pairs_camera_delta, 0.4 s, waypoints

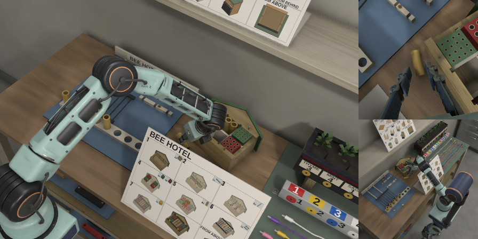R 32 70 1401, -27 28 92, 89 -31 35, 37. Base. Camera 1201, 9 -62 -78

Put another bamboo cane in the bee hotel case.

position x=-4 y=+28 z=+35 rotation rx=+0.0 ry=+0.5 rz=+1.2 | base forward=+0 left=+0 turn_left=+0.0
